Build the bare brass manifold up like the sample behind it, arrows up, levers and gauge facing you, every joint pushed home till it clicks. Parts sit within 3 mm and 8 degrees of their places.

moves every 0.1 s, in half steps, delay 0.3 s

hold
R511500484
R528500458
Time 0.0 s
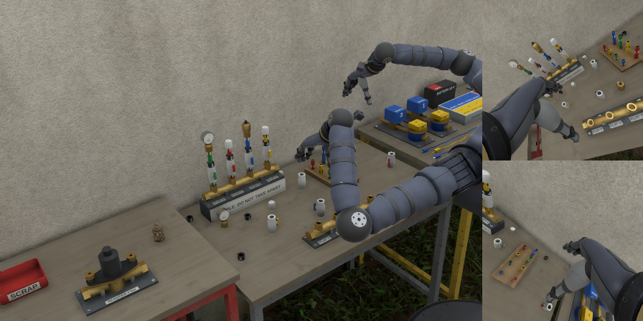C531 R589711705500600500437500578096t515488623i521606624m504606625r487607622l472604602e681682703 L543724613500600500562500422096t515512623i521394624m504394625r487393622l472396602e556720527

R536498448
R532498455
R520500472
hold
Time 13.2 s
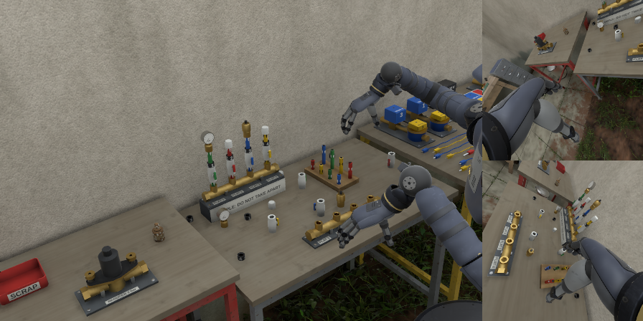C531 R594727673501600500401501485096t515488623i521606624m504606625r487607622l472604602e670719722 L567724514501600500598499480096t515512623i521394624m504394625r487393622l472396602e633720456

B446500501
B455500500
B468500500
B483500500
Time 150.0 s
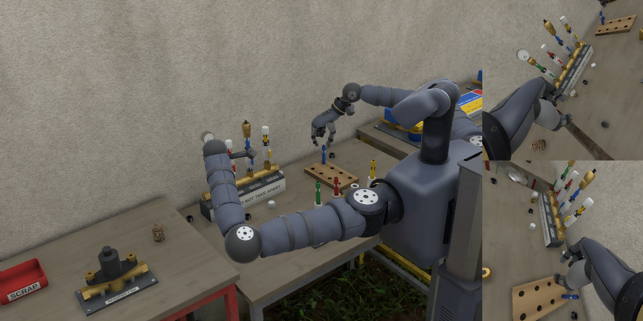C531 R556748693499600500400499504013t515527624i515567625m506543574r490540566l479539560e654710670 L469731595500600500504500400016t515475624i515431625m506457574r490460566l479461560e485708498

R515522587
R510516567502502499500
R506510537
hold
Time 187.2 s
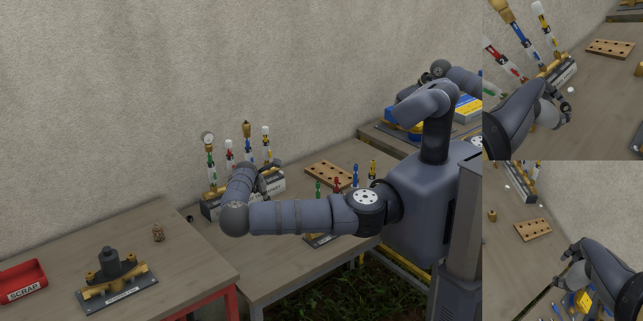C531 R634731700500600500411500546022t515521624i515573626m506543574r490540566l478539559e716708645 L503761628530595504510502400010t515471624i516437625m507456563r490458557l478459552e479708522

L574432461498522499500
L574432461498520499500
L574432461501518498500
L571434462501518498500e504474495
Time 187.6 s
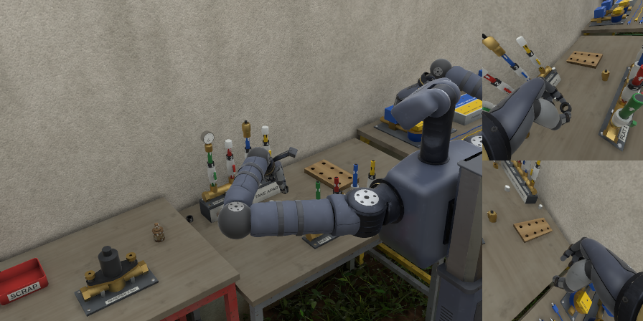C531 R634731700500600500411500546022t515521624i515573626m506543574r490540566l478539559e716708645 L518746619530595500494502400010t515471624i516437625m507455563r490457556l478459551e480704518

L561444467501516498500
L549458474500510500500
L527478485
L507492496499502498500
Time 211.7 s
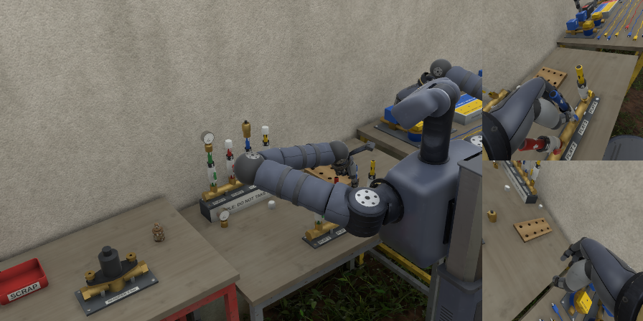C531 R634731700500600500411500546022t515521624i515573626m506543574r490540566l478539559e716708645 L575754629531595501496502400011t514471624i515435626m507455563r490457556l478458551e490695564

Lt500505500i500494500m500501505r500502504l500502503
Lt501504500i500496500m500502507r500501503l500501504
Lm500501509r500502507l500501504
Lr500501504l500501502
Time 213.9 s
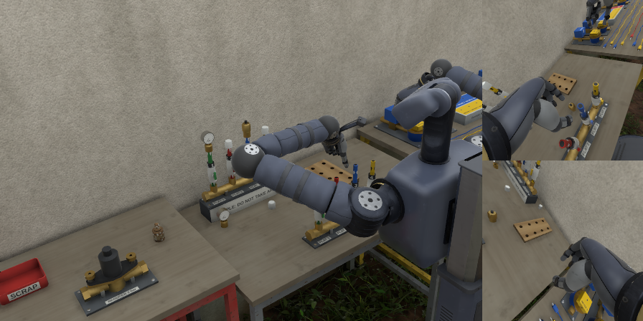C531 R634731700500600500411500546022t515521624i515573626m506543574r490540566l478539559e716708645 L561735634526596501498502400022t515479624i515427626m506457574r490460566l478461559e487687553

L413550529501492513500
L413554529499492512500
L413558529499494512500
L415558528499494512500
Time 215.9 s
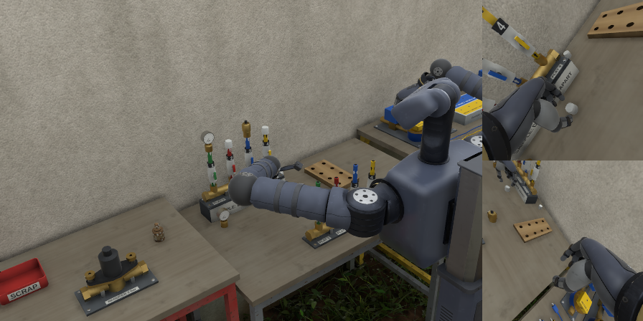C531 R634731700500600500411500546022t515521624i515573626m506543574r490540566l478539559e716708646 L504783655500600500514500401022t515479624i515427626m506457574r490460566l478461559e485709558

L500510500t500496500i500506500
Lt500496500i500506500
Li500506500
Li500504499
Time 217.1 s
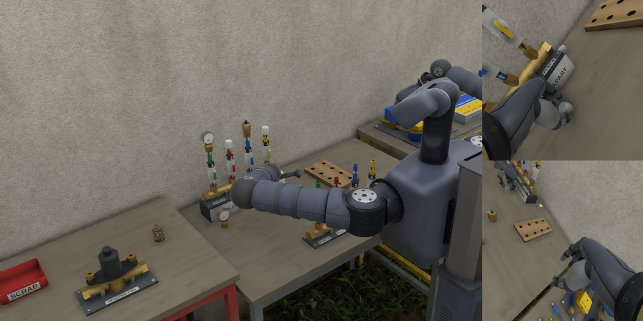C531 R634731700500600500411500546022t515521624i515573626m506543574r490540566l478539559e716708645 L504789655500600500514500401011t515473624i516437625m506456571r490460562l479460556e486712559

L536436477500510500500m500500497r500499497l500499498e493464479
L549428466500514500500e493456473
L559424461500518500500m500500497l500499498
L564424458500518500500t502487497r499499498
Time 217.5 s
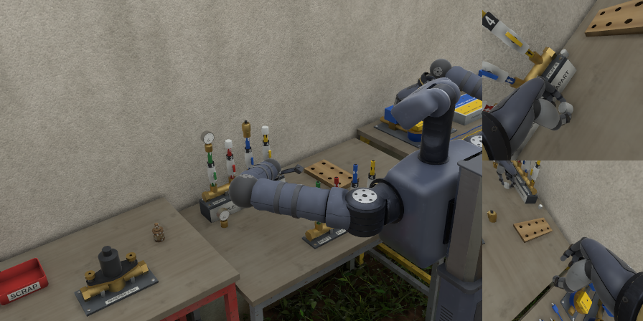C531 R634731700500600500411500546022t515521624i515573626m506543574r490540566l478539559e716708646 L506781654500600500511500401011t515473624i516437625m506456567r490460559l479460554e485707556

L564426456500520500500
L566428456501522498500m500499499
L567428455501522498500r500498499e501462475
L569428455500522500500
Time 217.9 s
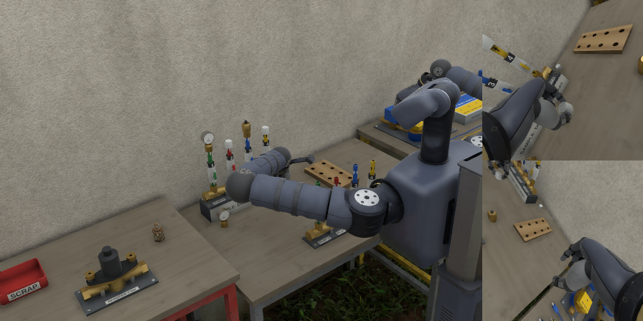C531 R634731700500600500411500546022t515521624i515573626m506543574r490540566l478539559e716708646 L519765645500600501499501400011t515473624i516437625m506456564r490459557l478458552e483698549

L569430455500522500500
L569432455501520498500
L567434453501520498500
L569434453498520499500e510462493
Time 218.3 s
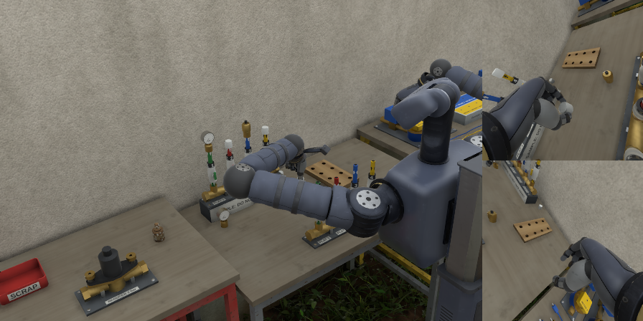C531 R634731700500600500411500546022t515521624i515573626m506543574r490540566l478539559e716708646 L534750636500600502482502402012t515473624i516437625m506455563r490457556l478458551e484691544

L571440454498518499500e513458498
L563456460500514500500
L549476468500510500500
L526490482
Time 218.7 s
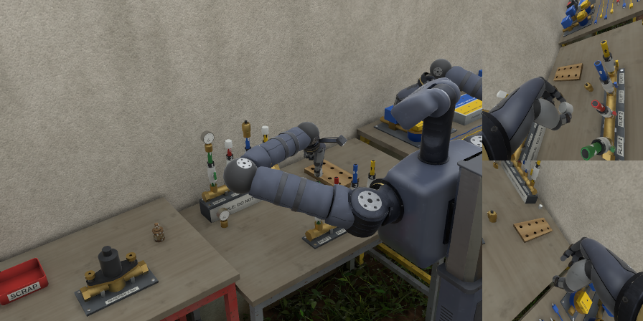C531 R634731700500600500411500546022t515521624i515573626m506543574r490540566l478539559e715708646 L548735626500600502468502405012t515473624i516437625m506455563r490457556l478458551e486683542

L508498494
hold
hold
L503508497501500498500
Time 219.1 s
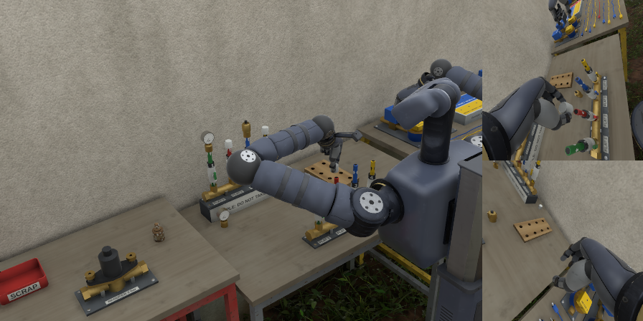C531 R634731700500600500411500546022t515521624i515573626m506543574r490540566l478539559e716708646 L557731620500600502462502407012t515473624i516437625m506455563r490457556l478458551e487681543

L505514491
L503516490501500498500
L502514492
L502516494
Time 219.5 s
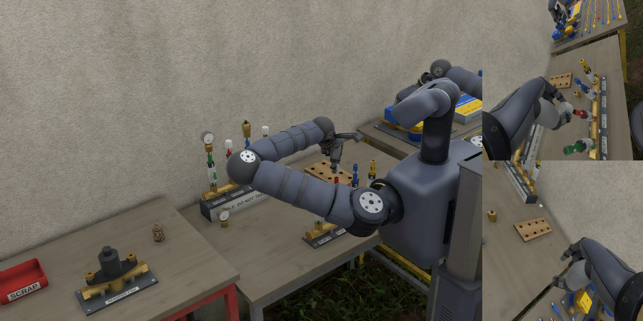C531 R634731700500600500411500546022t515521624i515573626m506543574r490540566l478539559e716708646 L558732619501600503462503407012t515473624i516437625m506455563r490457556l478458551e486682543

L501518498502500501500
L500518500
L500516500
L500510500
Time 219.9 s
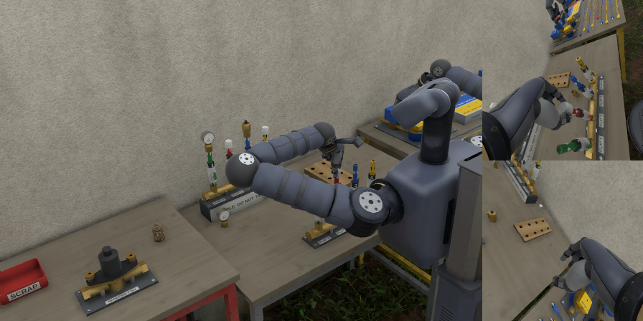C531 R634731700500600500411500546022t515521624i515573626m506543574r490540566l478539559e716708646 L558736618502600503462504407012t515473624i516437625m506455563r490457556l478458551e486683542

hold
hold
hold
L502508501t501493498i501506498
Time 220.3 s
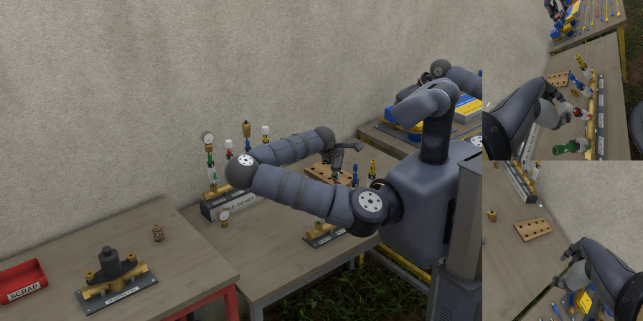C531 R634731700500600500411500546022t515521624i515573626m506543574r490540566l478539559e716708646 L558738618502600503462504407012t515473624i516437625m506455563r490457556l478458551e485685543

L506514502t499500500i500501500
Lt500502500i500499500
Lt500503500i500497500
L500486500t500503500i500496500
L498474499t500505500i500493500m500500502r500501502l500501501
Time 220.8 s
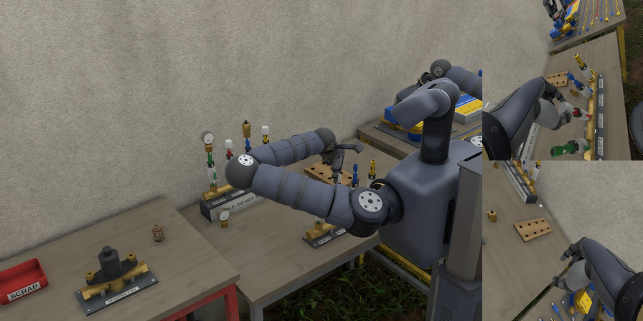C531 R634731700500600500411500546022t515521624i515573626m506543574r490540566l478539559e716708646 L559740618502600503462504407013t515474624i515436626m506455563r490457556l478458551e485685544

L498472499496500501500t500503500m500500506r500504503l500500503e509478498
L498478501493500502500r500501505l501502505
L498488501495500503500m500500506r500501503l500501503
Lm500501505r500499505l501503504
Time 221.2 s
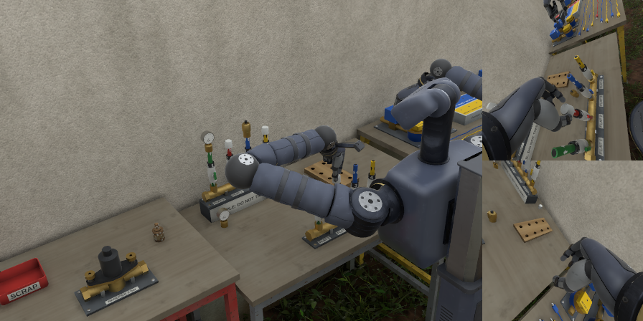C531 R634731700500600500411500546022t515521624i515573626m506543574r490540566l478539559e716708646 L559736618502600503462504407020t515478624i515430626m506455564r490457557l478459552e486683543

Lm500501505r500501505
Lt500496500i499505500r500501505l501501504
Lt500488500i500512500
Li500513500
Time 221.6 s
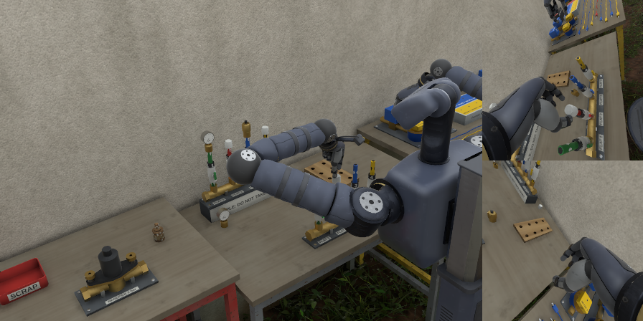C531 R634731700500600500411500546022t515521624i515573626m506543574r490540566l478539559e716708646 L558734618500600500462500407022t515479624i515428626m506456572r490459562l478461557e487681544

Lt500490500i500507500
Lt500497500i500504500
Lt500501500i500502499
L501502498t500497499i501507498r500500499l500499499
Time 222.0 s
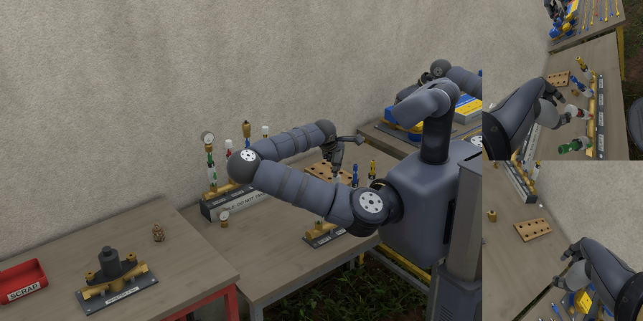C531 R634731700500600500411500546022t515521624i515573626m506543574r490540566l478539559e716708646 L558734618500600500462500407006t515469624i515439626m506456574r490460566l479461560e487681544

L500508500t500498500i500501500r500499500l500499500
L500516500
L500520500r500500501
L501520498i500498500
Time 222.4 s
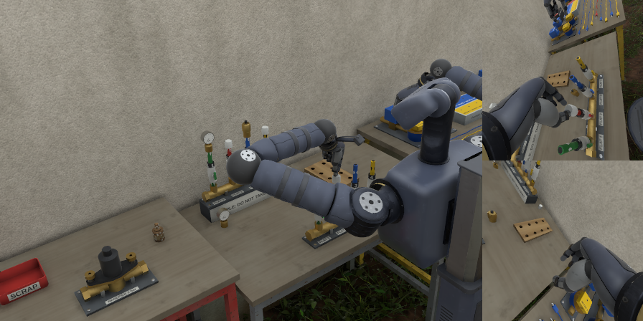C531 R634731700500600500411500546022t515521624i515573626m506543574r490540566l478539559e716708646 L558735618500600500462500407001t515466624i516444625m506456574r490460566l479461559e487682544

L501526498
L498532499
hold
L496526501t502503502
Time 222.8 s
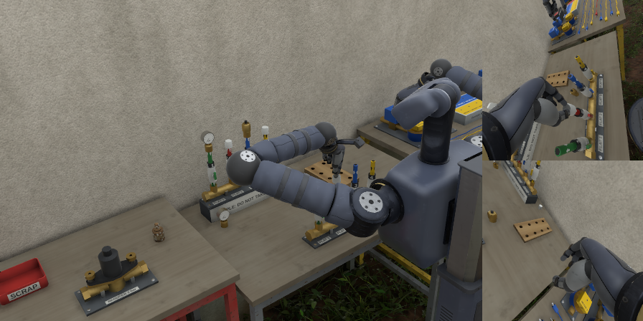C531 R634731700500600500411500546022t515521624i515573626m506543574r490540566l478539559e716708646 L559737618500600501462501407001t514464624i516442625m506456574r490460566l479461560e486683545

L496510501t502500500i501505498r500500499
L498492501t502497500i501507498m500500499l500500499
L498480501t501499500i500504499
L498472499t500503500i499498500m499500500
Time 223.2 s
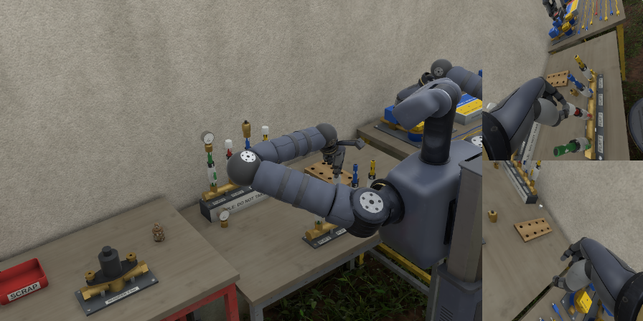C531 R634731700500600500411500546022t515521624i515573626m506543574r490540566l478539559e716708645 L559737618500600501462501407000t514463624i516440626m506456574r490460566l479460560e486683545

L501480496t500507501i499492501m500500501l500500501
Lt500507501i499493501r500500501
hold
L499500502
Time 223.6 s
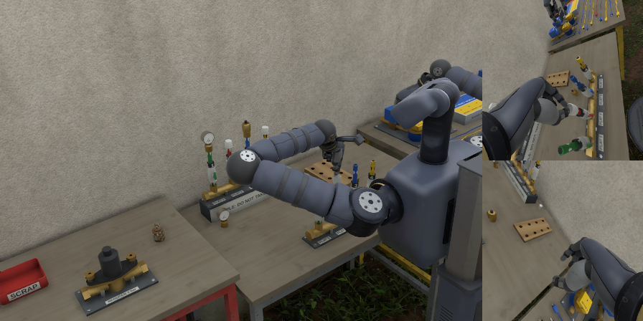C531 R634731700500600500411500546022t515521624i515573626m506543574r490540566l478539559e716708646 L558733618500600500462500407000t515463624i516443624m506456573r490460565l478460559e487681544

L499498502500502500500t500504500i500496500
L501486511500508500500t500512500i500487500
L505478526500516500500t500512500
L511486549500526500500e511500541
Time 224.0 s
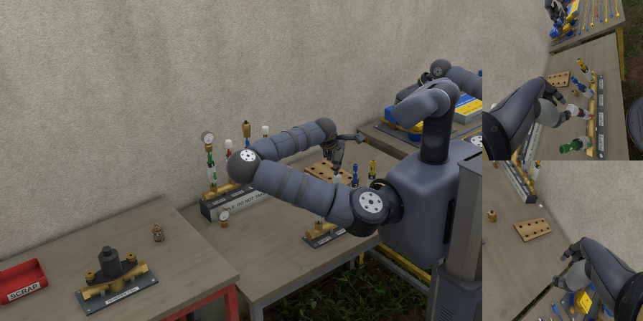C531 R634731700500600500411500546022t515521624i515573626m506543574r490540566l478539559e716708646 L558733618500600500462500407007t515469625i515438625m506456574r490460566l478460560e487681544

L513504570500538500500e514514562
L515522579500548500500
L515538579500552500500
L513552570500554500500
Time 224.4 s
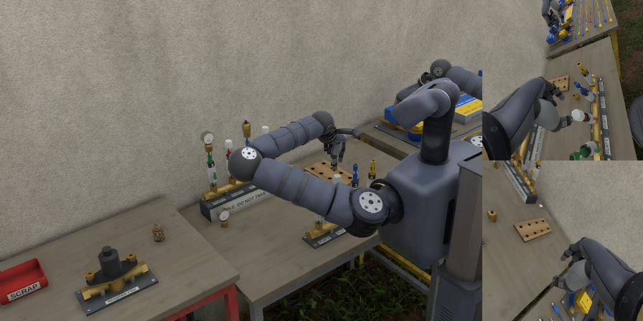C531 R634731700500600500411500547022t515521624i515573626m506543574r490540566l478539559e716708646 L560730626500600500449500414025t515481625i515425625m506456574r490460566l478460560e489682552

L512560562502556499500
L511570551502556499500
L509580540502556501500e531568561
L506594529502556501500e533566553
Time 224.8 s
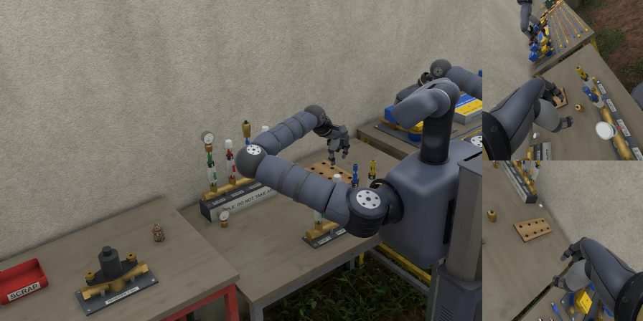C531 R634731700500600500411500547022t515521624i515573626m506543574r490540566l478539559e716708646 L563739642500600499420499440026t515481624i515425625m506456574r490460566l478460560e493696570

L503602518502550501500
L500594508502532501500
L499572502
L498540499
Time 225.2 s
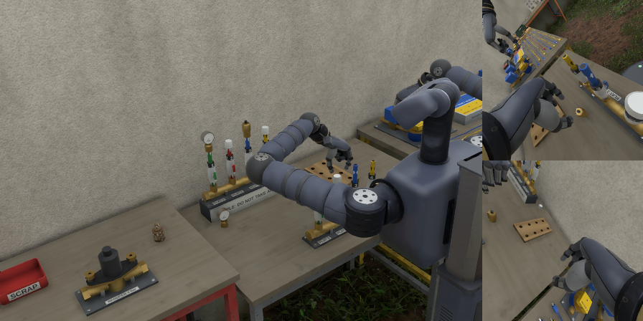C531 R634731700500600500411500546022t515521624i515573626m506543574r490540566l478539559e716708646 L565757650501600499403500477026t515481624i515425625m506456574r490460566l478460560e500711581

L501514498
hold
hold
L507512506
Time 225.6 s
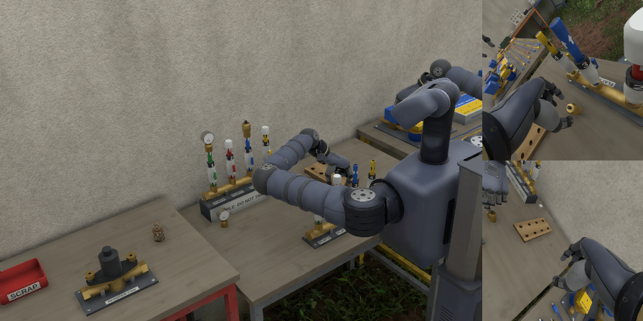C531 R634731700500600500411500546022t515521624i515573626m506543574r490540566l478539559e716708646 L565770650500600500401500486026t515481624i515425625m506456574r490460566l478460560e501717583

L514530510
L512544508e513516512
L505548504t500495500i500503500
L500538500t500494500i500504500
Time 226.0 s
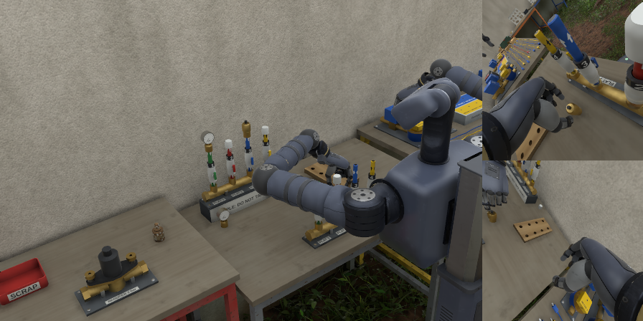C531 R634731700500600500411500546022t515521624i515573626m506543574r490540566l478539559e716708646 L566772651500600500401500486026t515481624i515425625m506456574r490460566l478460560e502719584

L499528498t500494500
Lt500495500i500504500
L500504500t500496500i500504500
Lt500496500
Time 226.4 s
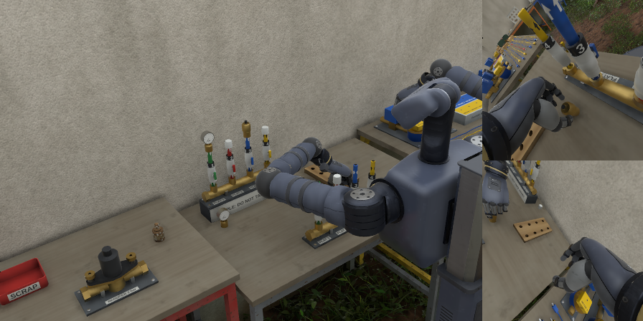C531 R634731700500600500411500546022t515521624i515573626m506543574r490540566l478539559e716708645 L567781652500600500401500486020t515477625i515428625m506456574r490460566l478460560e504723584

Lt500499500i500501500
Lt500494498i500505499m500500499r500500498l501500499
Lt501489497i501510498m500500497r500500497l501500497
Lt500488497i501512497
Lt501488497i502513497m500500497r500500497
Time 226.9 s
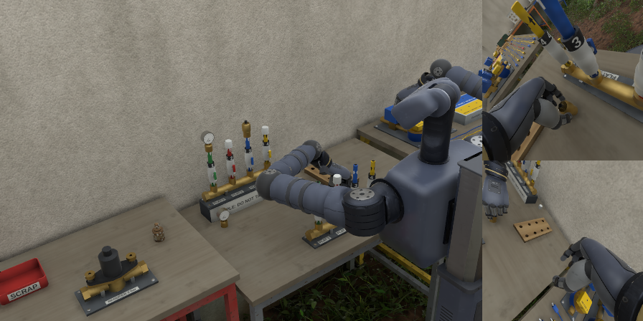C531 R634731700500600500411500546022t515521624i515573626m506543574r490540566l478539559e716708645 L567782652500600500401500486016t515474625i515430625m506456574r490460566l478460560e504723584

L500498500m500500497r500500497l500500498
L500484500m500500497l500500498
L500466500500498500500i501512497m500500497r500500497l500500498
L501442496500492500500m500500497r500500497l501499498
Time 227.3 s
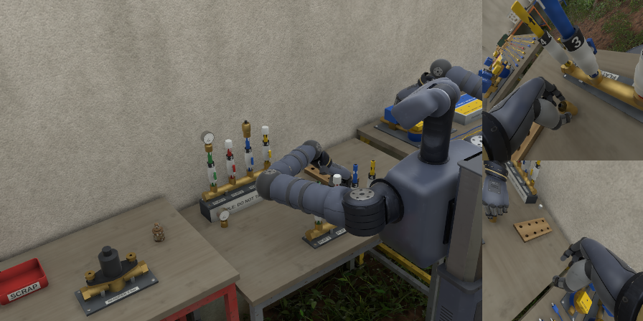C531 R634731700500600500411500546022t515521624i515573626m506543574r490540566l478539559e716708645 L567782652500600500401500486014t515473624i516431625m507456571r490460563l479460557e504723584

L505422491500486500500e484454489
Re499494498 L507408483500480500500m500500497r500499497l500499498e478438481
L508400477501476498500e476430474
L510398472501472498500m500500497l500500498
